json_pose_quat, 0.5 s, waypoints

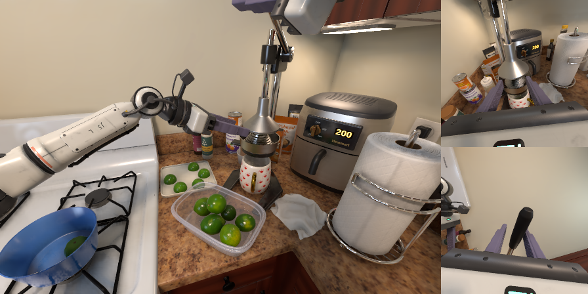R 558 -49 1472, 87 49 7, 14 -39 91, 44. L 660 -54 1172, 41 -82 -39, -89 -45 0, 64. Base. Head 0 29. Camera 161 -1 1378, 88 0 -48, 0 -100 0
{"right": {"position": [0.558, -0.049, 1.472], "rotation": [0.232, 0.459, 0.502, 0.695], "gripper": 0.044}, "left": {"position": [0.660, -0.054, 1.172], "rotation": [0.289, 0.710, -0.438, 0.469], "gripper": 0.064}, "base": [0.000, 0.000, 0.000], "head": [-0.005, 0.498]}

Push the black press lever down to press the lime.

{"right": {"position": [0.615, -0.084, 1.552], "rotation": [0.133, 0.533, 0.375, 0.747]}}
